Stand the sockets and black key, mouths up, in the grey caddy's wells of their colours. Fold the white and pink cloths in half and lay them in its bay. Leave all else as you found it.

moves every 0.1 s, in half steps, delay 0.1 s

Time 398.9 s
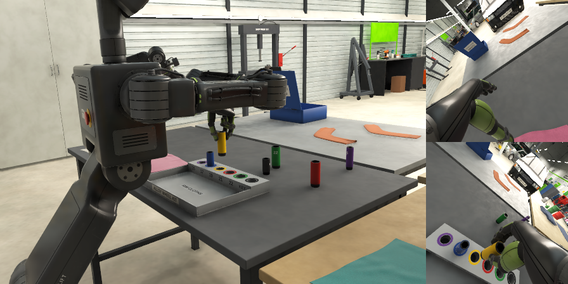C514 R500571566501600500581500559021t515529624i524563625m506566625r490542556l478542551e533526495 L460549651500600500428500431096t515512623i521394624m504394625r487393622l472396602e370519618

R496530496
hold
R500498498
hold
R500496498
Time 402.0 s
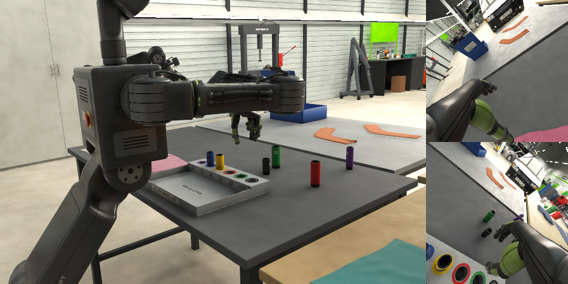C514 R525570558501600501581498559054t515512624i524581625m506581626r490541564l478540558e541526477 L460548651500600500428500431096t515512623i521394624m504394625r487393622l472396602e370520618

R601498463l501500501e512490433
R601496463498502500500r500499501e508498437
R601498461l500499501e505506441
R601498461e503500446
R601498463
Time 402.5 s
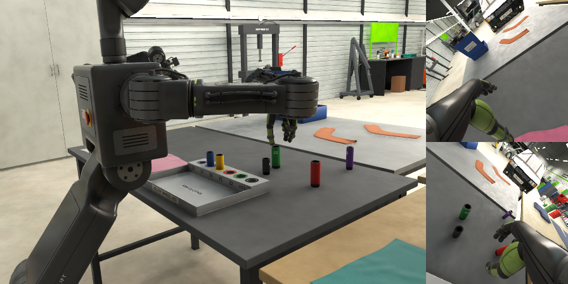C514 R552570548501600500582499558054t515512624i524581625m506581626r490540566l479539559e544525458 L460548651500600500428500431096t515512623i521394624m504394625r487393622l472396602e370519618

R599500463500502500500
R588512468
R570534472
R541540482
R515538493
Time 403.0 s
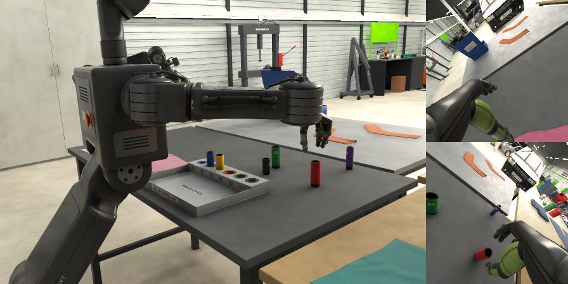C514 R576575540500600500582500557054t515512624i524581625m506581626r490540566l478539560e544527449 L460548651500600500428500431096t515512623i521394624m504394625r487393622l472396602e370520618

R502522498
hold
hold
hold
R500512496t500506500i500494500m501494500
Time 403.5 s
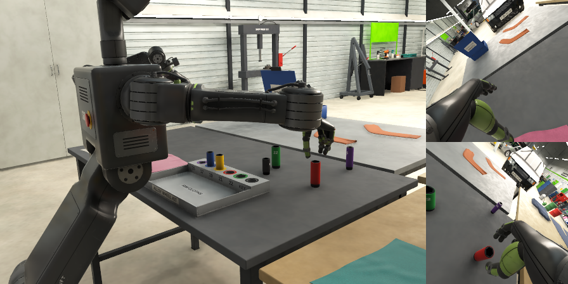C514 R576579540501600500582500557054t515512624i524581625m506581626r490540566l479539560e544530449 L460548651500600500428500431096t515512623i521394624m504394625r487393622l472396602e370520618

R500526496t500512500i500488500m501488500
R498538496t500512500i500489500m500488500
R498540498t500503500i500499500m500498499
R498536498t501510498i499496499m500496498r500501498l500501498
R498530498t500501500i500499500m500498500r499500500l501500500
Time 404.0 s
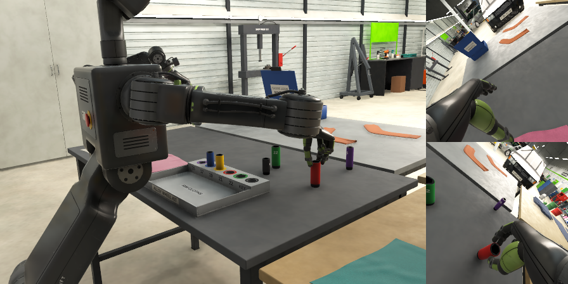C514 R576588539501600500582500557033t515523624i524571625m506571625r490540566l478539559e543534449 L460548651500600500428500431096t515512623i521394624m504394625r487393622l472396602e370520618

R498516498t501507498i499494499m500494499r500500499l501500499
R500504498t501513496i499492498m500492498r500500497l500500498
Rt501517495i499491498m499491497l501500497
Rt501515496i499493499m499493498r500500497
Rt501516495i499492498m500492497r500500497l501501498
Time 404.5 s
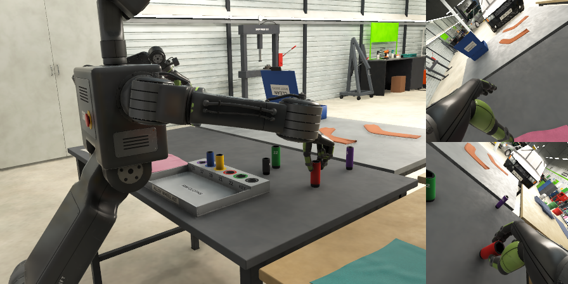C514 R576591539501600500582500557024t515528623i523566625m506566624r490540562l479539556e543536449 L460548651500600500428500431096t515512623i521394624m504394625r487393622l472396602e370520618

Rt501517495m500491497l500500498
Rt501518495i499491498r500500497l500500498
Rl500500498
R500494498
R498480498t502519495m500491497r500501498l500501498
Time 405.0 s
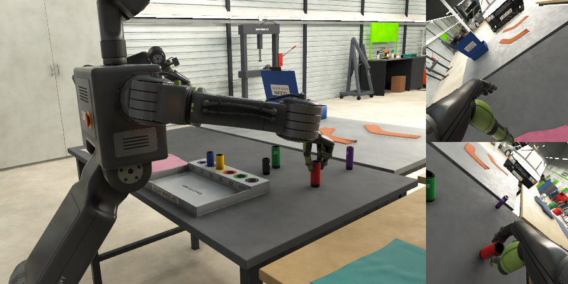C514 R576591539501600500582500557024t515528623i523566625m506566625r491540559l479540553e543536449 L460548651500600500428500431096t515512623i521394624m504394625r487393622l472396602e370520618

R496462498
R482436502e504470498
R460422506i499490497m500490496r499501499l500501499e504464504
R433434514e503472512
R413458518500498502500e502484520
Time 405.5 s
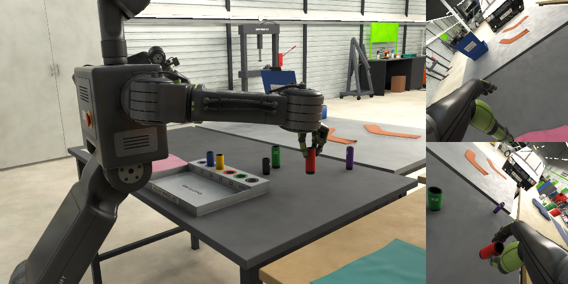C514 R571578541501600500582499557023t515528624i524566625m507567625r490541557l478541551e543531449 L460548651500600500428500431096t515512623i521394624m504394625r487393622l472396602e370520618

R401478521t501518494r500502499e502490524
R399486519e501490536
R397490519498498500500
R397486521
R397488519
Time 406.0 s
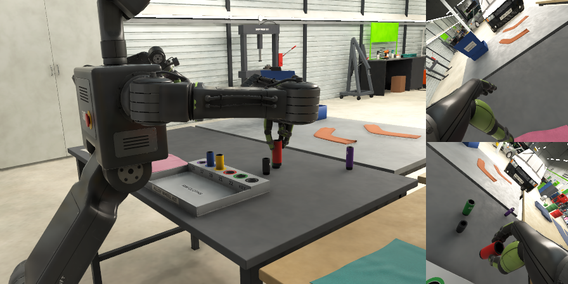C514 R544574547500600500581500558023t515528624i524566625m507566625r490543556l478541551e544528456 L460548651500600500428500431096t515512623i521394624m504394625r487393622l472396602e370520618

R397488519
R399488521500498500500
R399490521e485494576
R405500518e482498572
R417512515e478508568
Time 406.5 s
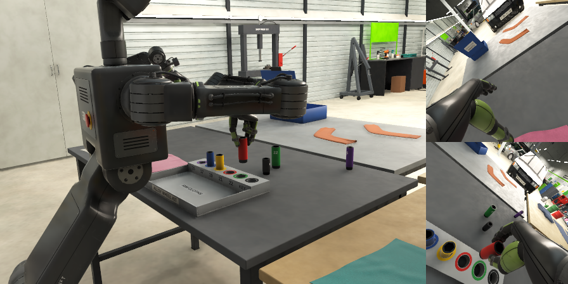C514 R516572553501600500581499559023t515528624i524566625m507566625r490543556l478541551e541528474 L460549651500600500428500431096t515512623i521394624m504394625r487393622l472396602e370520618

R449522509500498502500e484514542
R480530500
R496518496
R500504496
hold
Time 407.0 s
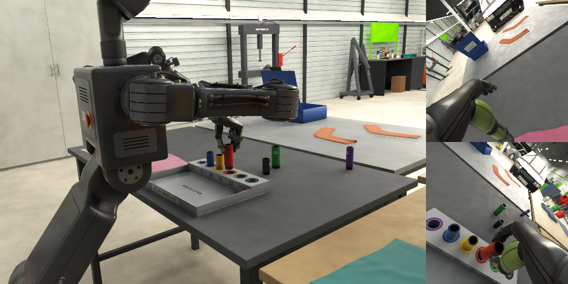C514 R507578555500600500580500560023t515528624i524566625m507566625r490543556l478541551e538531483 L460548651500600500428500431096t515512623i521394624m504394625r487393622l472396602e370520618

hold
R502506498
R504516496
R504520496
R502522496
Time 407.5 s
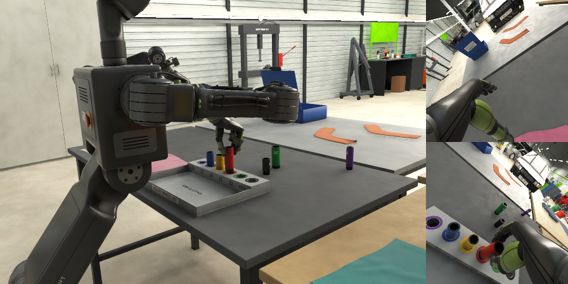C514 R507581555500600500580500560023t515528624i524566625m507566625r490543556l478541551e538533482 L460548651500600500428500431096t515512623i521394624m504394625r487393622l472396602e370520618

R500526498
R500526498
R498526498
R498522496
R498512496
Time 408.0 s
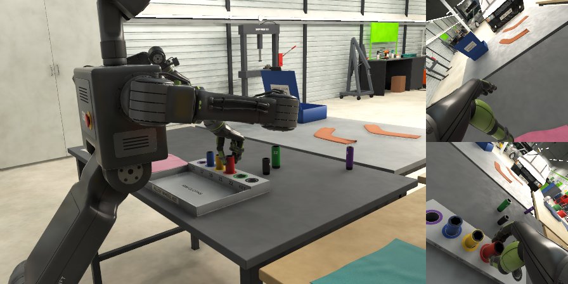C514 R507589555500600500580500560023t515528624i524566625m507566625r490543556l478541551e538537482 L460548651500600500428500431096t515512623i521394624m504394625r487393622l472396602e370520618

R500500498
Rt503519494m499490496
hold
R500500498t502514496i499493498m499492497
Rt500505499i500498499m500498499
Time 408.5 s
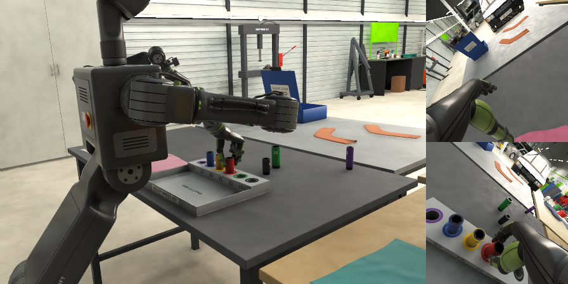C514 R507590555500600500580500560023t516528624i524566625m506566625r490543556l478541551e538538482 L460548651500600500428500431096t515512623i521394624m504394625r487393622l472396602e370520618

R500498496t499499500i500501500m501501500
R500496496t499497500i500503500m501504500
R500492498t500496500i500505500m500505500
R500478498t500485500i500515500m500515500r500498504l500500503
R500462498t500487500i500513500m500512500l500499503e503472506
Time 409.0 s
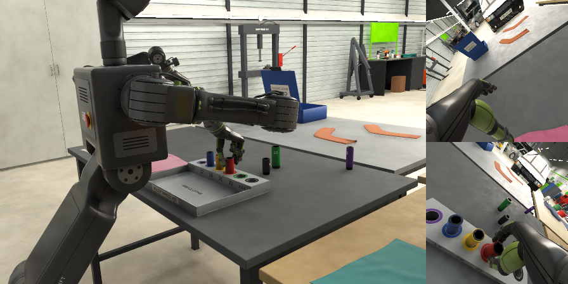C514 R508589555500600500580500560033t515523624i524571625m507571625r490543556l478541551e538538482 L460548651500600500428500431096t515512623i521394624m504394625r487393622l472396602e370520618

R506438503500498498500t500492500i500508500m500508500r500498507l501498505
R515420513500496498500r500500504l500499503
R535420527500492500500r500500504
R552430542500492500500l500500502
R567452554500492500500r500500502
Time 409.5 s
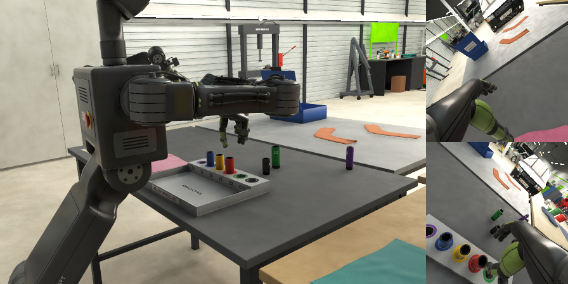C514 R513571560500600500578500563055t515512624i524582625m507582625r490541564l478540556e539528482 L460548651500600500428500431096t515512623i521394624m504394625r487393622l472396602e370520618

R574474562502490500500r500500502e499482506
R578490563502488500500l500500502
R580496563502490500500r500499501
R580498565502490500500l501500501
R580500565502490500500
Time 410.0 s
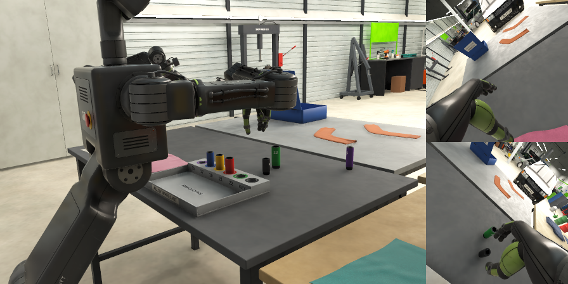C514 R534566577500600499572501570055t515512624i524582625m507582625r490540566l478540559e538524485 L460548651500600500428500431096t515512623i521394624m504394625r487393622l472396602e370520618

R576508564502490498500e478500544
R571518558502492498500
R554534543502494498500
R537552527502494498500
R517554513
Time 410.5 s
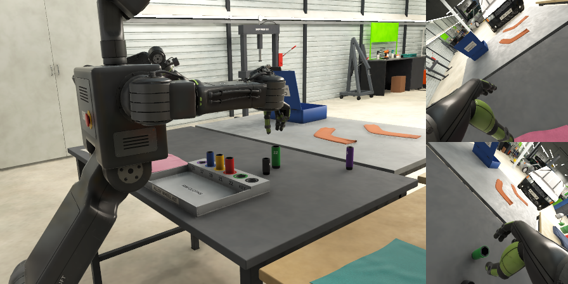C514 R552571592500600499566501575055t515512624i524582625m507582625r490540566l479540559e532526496 L460548651500600500428500431096t515512623i521394624m504394625r487393622l472396602e370520618

R506544501502498500500
R500522498
R500506496
hold
hold
R493512495t500506500i500494500m500494500
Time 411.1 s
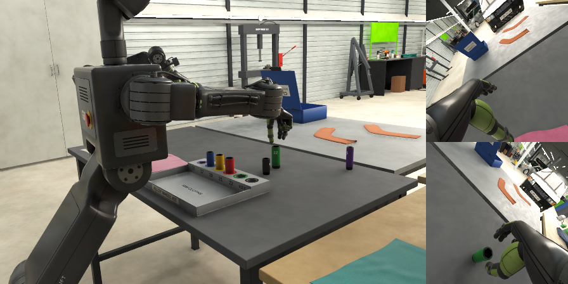C514 R553579594500600500565500576055t515512624i524582625m507582625r490540566l479540559e530531498 L460548651500600500428500431096t515512623i521394624m504394625r487393622l472396602e370520618

R491526493t500512500i500488500m500488500
R493538495t500511500i500489500m500488500
R498540496t500504500i500499500m500499500
R498538498t500501500i500498500m500498500
R498530498t500501500
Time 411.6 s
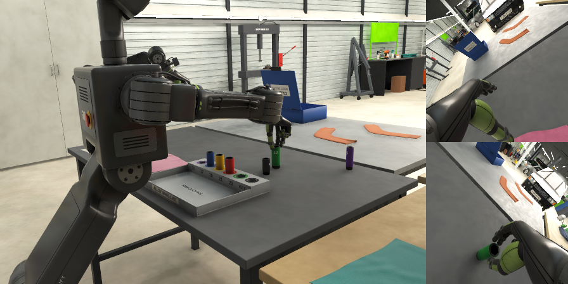C514 R552587593500600500565500576033t515523624i524571625m507571625r490540566l479540559e530536497 L460548651500600500428500431096t515512623i521394624m504394625r487393622l472396602e370520618

R498516498t501510498i499493499m499493499r500501498l500500499
Rt500503500i500498500m500499500r500501500l500499500
Rt500510498i499496499m500496499r500500498l500500499
R500498496t501515496i499494498m500493497r500500497l500500497
Rt501513497i499494499m500494498l501500497
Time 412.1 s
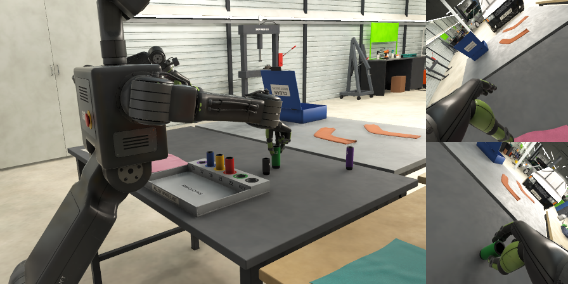C514 R552591593500600500565500576028t515526624i524568625m506569625r490541565l479539559e529538498 L460548651500600500428500431096t515512623i521394624m504394625r487393622l472396602e370520618

Rt500510497r500500497l501501498
Rt501515496i499492498m500492498r500500497l501501498
Rt501519495i499491498m499490497l500500498
Ri499491498r500500497l500500498
Rt501520495i499491498l500500498
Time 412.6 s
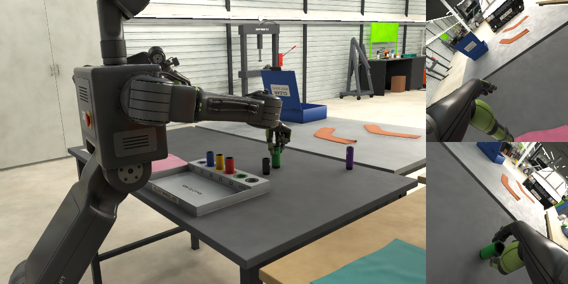C514 R552592593500600500565500576026t515527624i523567625m506568625r490540560l479540554e529538497 L460548651500600500428500431096t515512623i521394624m504394625r487393622l472396602e370520618

R500488496m500490497r500501497l500501498
R500472496500502500500e502480504
R495446494500504500500e506466499
R489422487500508500500t501519494i499490497r499501499l500501499
R477410472500512500500
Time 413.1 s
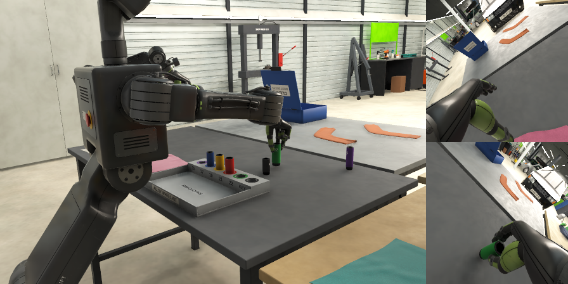C514 R552587593500600500566500575025t515527624i524567625m506568625r491541557l479541552e531535497 L460549651500600500428500431096t515512623i521394624m504394625r487393622l472396602e370520618

R466416453500518500500
R454434434500522500500
R445460423500524500500e524474454
R438478417500524500500
R436488415498524500500
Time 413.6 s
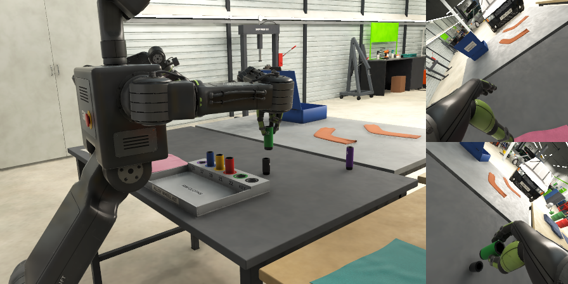C514 R542569580500600501578499563025t515527624i524567625m506568625r490542556l478542551e537526487 L460548651500600500428500431096t515512623i521394624m504394625r487393622l472396602e370520618

R436494413498524500500
R436494413498524502500
R436496413498526502500e505500486
R438498415498526500500e505482490
R445510425498522500500e501466494
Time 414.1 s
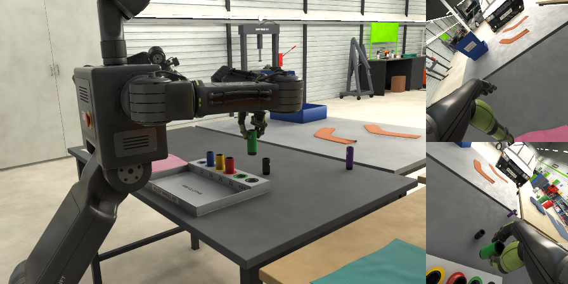C514 R525567557500600501590499544025t515527624i524566625m506568625r490542556l478542551e540525479 L460548651500600500428500431096t515512623i521394624m504394625r487393622l472396602e370520618

R457530442498518502500e498468502
R473544462498514502500e495476510
R488542481498510500500e495488510 Le502500502
R497530492e497500510
R498510496 Le502506502
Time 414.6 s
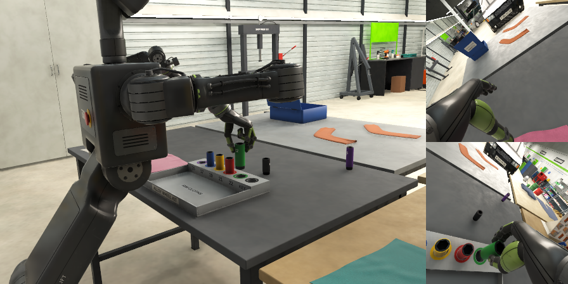C514 R516576544501600500596499529025t515527624i524566625m506568625r490542556l478542551e540519479 L460548651500600500428500431096t515512623i521394624m504394625r487393622l472396602e370519618

hold
hold
hold
R500496498
R500498498
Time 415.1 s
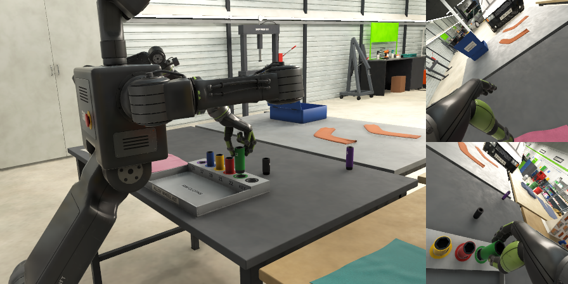C514 R515578544500600500596500529025t515527624i524566625m506568625r490542556l478542551e540520479 L460548651500600500428500431096t515512623i521394624m504394625r487393622l472396602e370520618

R500506498
R502514498
R502520498
R500522498
R498524498
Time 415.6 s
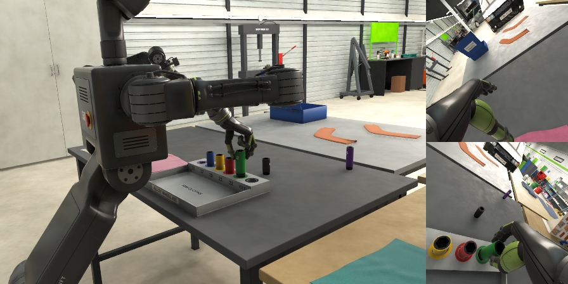C514 R516581544500600499596500529025t515527624i524566625m506568625r490542556l478542551e540522479 L460548651500600500428500431096t515512623i521394624m504394625r487393622l472396602e370520618

R498526498e499510506
R498526498
R500522496
R500510496
hold
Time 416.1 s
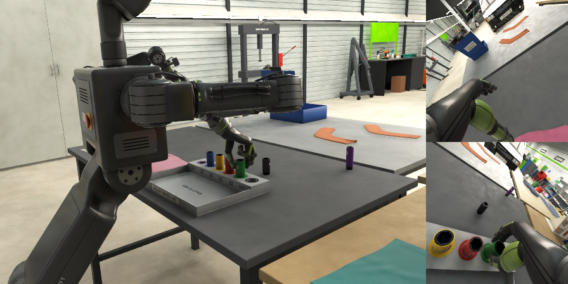C514 R516589545500600499596500529025t515527624i524566625m506568625r490542556l478542551e540526480 L460548651500600500428500431096t515512623i521394624m504394625r487393622l472396602e370521618

hold
R500498498t501514496i498493498m500491497r500501500
R500496498t500505499i499498499m500497499
Rt500499500i500501500m500501500r500499500
R500492498t500497500i501503500m500504500r500499500
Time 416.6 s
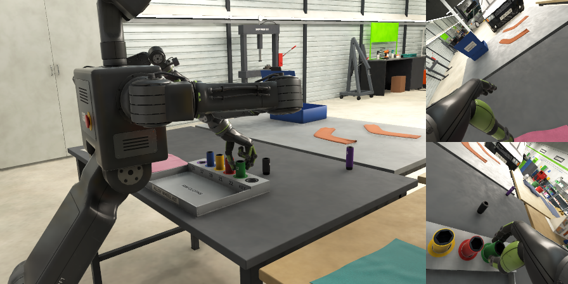C514 R516590544500600499596500529027t515526624i524567625m506568625r490542556l478542551e540527480 L460548651500600500428500431096t515512623i521394624m504394625r487393622l472396602e370521618

R500478498t500496500i500505500m500505500
R500460498t500488500i500511501m500511500r500500503l501498502
R507438505t500490500i500509500m500508500r500499504l501497503
R516426517t500494500i500506500r500499507l500499504e496454504
R534438541500502500500m501501500l500499504e495458510
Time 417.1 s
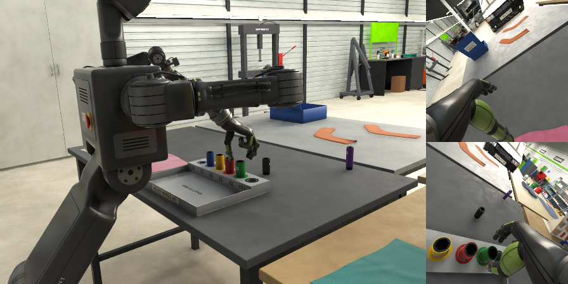C514 R517579546501600500596500529049t515515625i524578625m506579625r490541560l479539554e540522479 L460548651500600500428500431096t515512623i521394624m504394625r487393622l472396602e370521618

R552462566r500500504
R561484577502502500500r500500502
R563494579502504500500r500500502l501500502
R563506577
R558514571l500500502e480510544
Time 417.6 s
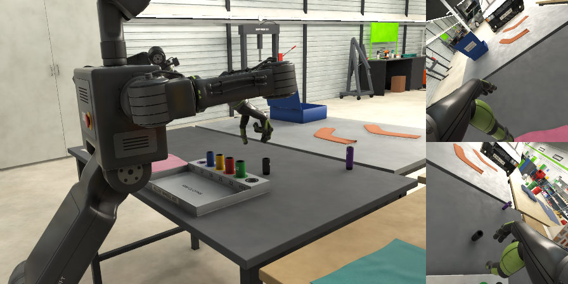C514 R532573565500600499597501526050t515514625i524579625m507580625r490540565l479539558e537518486 L460548651500600500428500431096t515512623i521394624m504394625r487393622l472396602e370521618

R545534554e481516538
R529552534502502498500
R513554515
R502542504
R500524498502500500500
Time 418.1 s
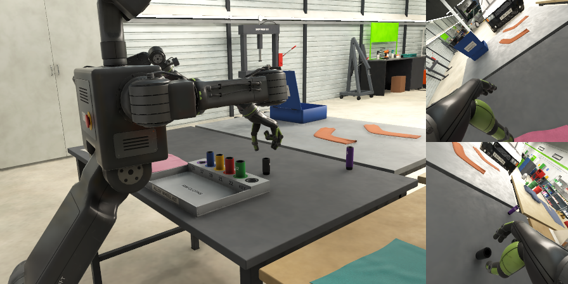C514 R541583576500600499597500525050t515514625i524579625m507580625r490540566l478539559e533523494 L460548651500600500428500431096t515512623i521394624m504394625r487393622l472396602e370521618

hold
R500498496
hold
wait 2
R500510496t500512500i500488500m500488500
R500522496
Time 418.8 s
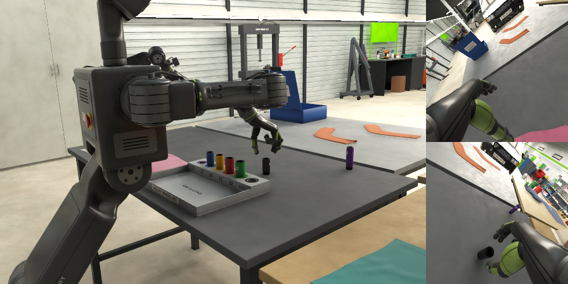C514 R541586576500600500597500525049t515515625i524579625m507579626r490540566l478539559e533525494 L460548651500600500428500431096t515512623i521394624m504394625r487393622l472396602e370521618

R500530496t500504500i499496500m500495500
R500534498t501506499i499497500m500497499r500500499
R500532498t500503500i500497500m500497500r500500501
R498524496t500506499i500496499m500496499r500500499
R498512496t501513497i499493498m499492498r500500497l501501498
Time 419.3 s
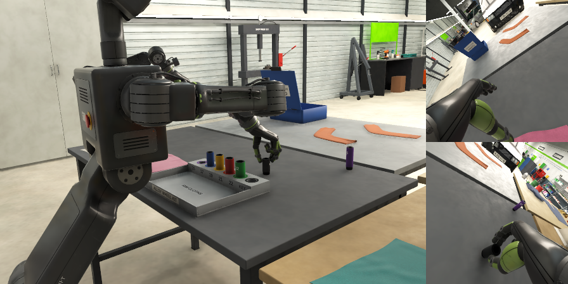C514 R541594576500600500597500525026t515526624i524567625m507567625r490540566l478539559e533530495 L460548651500600500428500431096t515512623i521394624m504394625r487393622l472396602e370521618

Rt502517495i499492498m499491497
R500500498t501508498i500496500m500496499r500500497l501501497
Rt500508498i500495499m500496499r500500497
Rt500509498r500500497l500500498
Rt501516495i499492497m500492497r500500497l500500498
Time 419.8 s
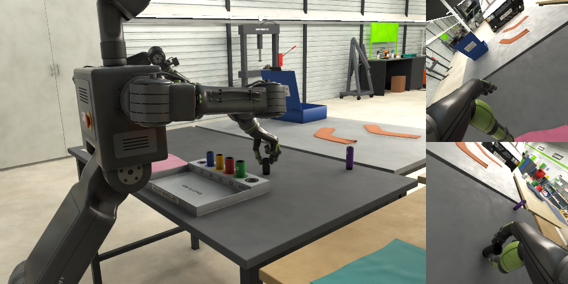C514 R541595575500600500597500525021t515529624i524565625m506564625r490540561l479540556e532531495 L460548651500600500428500431096t515512623i521394624m504394625r487393622l472396602e370521618

Rt502518494i498491497r500500497l500500498
R500498498t502520494i498490498m500491497l500501498
R500494498t502519494r500501498l500501498
R500482496l500501498e500484502
R499464494i499490497r500501498
R495440484
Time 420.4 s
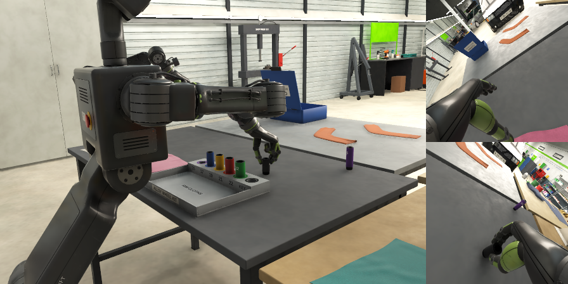C514 R541595575500600500597500525020t515530624i523564625m506564625r490541558l478541552e533530495 L460548651500600500428500431096t515512623i521394624m504394625r487393622l472396602e370521618

R487426467500502500500
R477432442r499502499l500501499
R469452420500502500500e525466446
R464470407500504500500
R463480405
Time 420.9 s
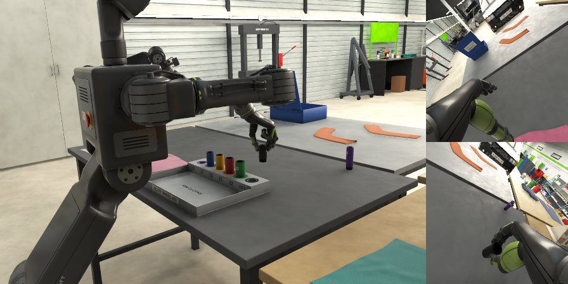C514 R536580564500600500597500524019t515530624i524564625m506564625r490543556l478542551e538521485 L460548651500600500428500431096t515512623i521394624m504394625r487393622l472396602e370520618

R461484405498504502500
R461488405
R464498411498502500500e512494451
R469510422500504500500
R480522452
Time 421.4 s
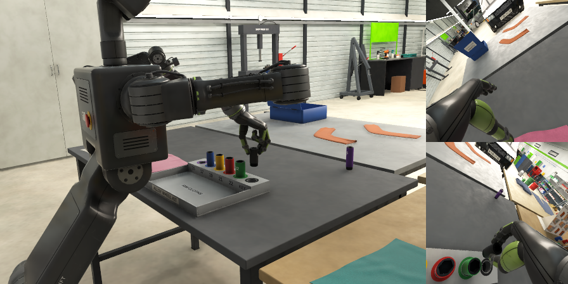C514 R526576540500600500598499522019t515530624i524564625m506564625r490543556l478542551e542519470 L460548651500600500428500431096t515512623i521394624m504394625r487393622l472396602e370520618

R492530479
R497520494
hold
hold
hold
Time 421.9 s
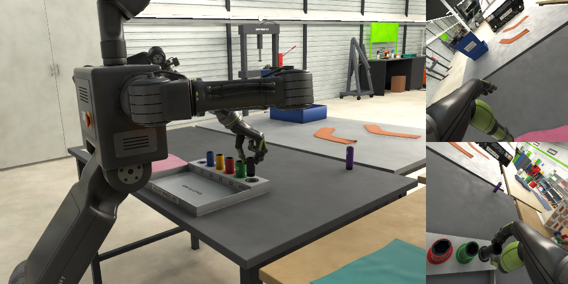C514 R524582533500600500598500520019t515530624i524564625m506564625r490543556l478542551e543522467 L460548651500600500428500431096t515512623i521394624m504394625r487393622l472396602e370520618

hold
R502506496500500498500
R503516494502500496500
R501522494502500496500
R500524496
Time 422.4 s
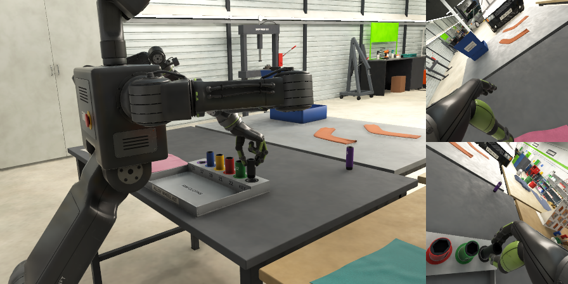C514 R524584533502600500598498520019t515530624i524564625m506564625r490543556l478542551e543523467 L460548651500600500428500431096t515512623i521394624m504394625r487393622l472396602e370520618

R498526498
R500528498
R500528496e498512504
R498524496e497508508
R498512498
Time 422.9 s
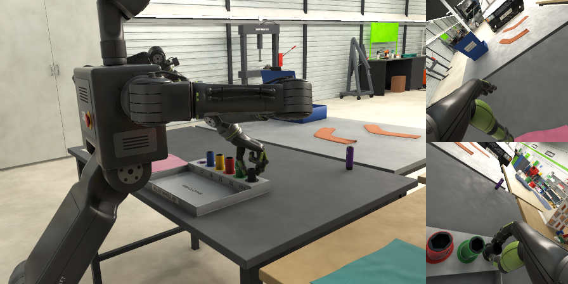C514 R524592533502600500598498520019t515530624i524564625m506564625r490543556l478542551e543528467 L460548651500600500428500431096t515512623i521394624m504394625r487393622l472396602e370520618

hold
Rt503519494i498489496
hold
R500498496t502514496i499492497m500493497
Rt500505499i500497499m500498499
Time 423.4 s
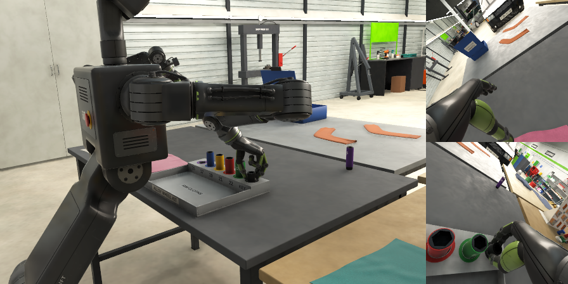C514 R524594533503600501598497520019t515529624i524564625m506564625r490543556l478542551e543529468 L460548651500600500428500431096t515512623i521394624m504394625r487393622l472396602e370520618

R500496498t499499500i500501500m500501500
R500494498t500497500i500503500m500503500
R500492498t500496500i500505500m500505500
R498482496t500484500i500516500m500516500r500498504l501498503
R500470498t500487500i500513500m500513500r500499504l501497505
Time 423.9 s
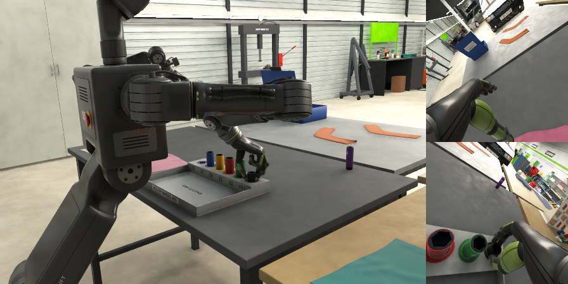C514 R524593533503600501598497520026t515526624i524567625m507567625r490543556l478542551e543528468 L460548651500600500428500431096t515512623i521394624m504394625r487393622l472396602e370520618

R500450498r500498507l500499503
R500434498t500498500l500499505
R500420498r500500504e500452496
R500414496r500500502l501499504e497432494
R500418496r500500502e492422497
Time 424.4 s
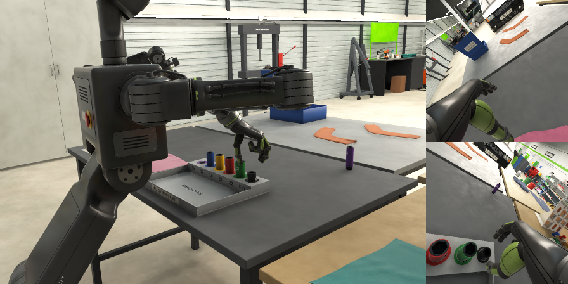C514 R524579533503600501598497520052t515513624i524580625m507580625r490540564l478539558e543520466 L460548651500600500428500431096t515512623i521394624m504394625r487393622l472396602e370520618

R500426498e490434497
R500444498r500500501e490448497
R500464498e490454497
R500480498e492470501
hold
